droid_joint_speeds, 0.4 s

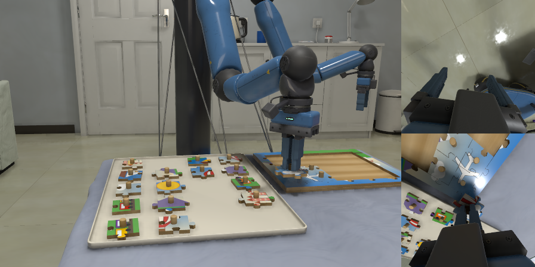R joints 35 20 91 0 -110 -119, 463 -484 65, 0 -1 -100, 99 -11 0, 11. L joints 28 17 97 0 -113 -28, 473 427 72, 0 0 -100, 0 -100 0, 94. Torso joints 327. Base. Camera 698 -1242 322, -52 82 -24, 85 53 0

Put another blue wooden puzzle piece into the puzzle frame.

[-0.54, 0.07, -0.14, 0.00, 0.08, 0.49, 1.00, 0.00, 0.00, 0.00, 0.00, 0.00, 0.00, 0.00, 0.000, 0.000, 0.000, 0.000]
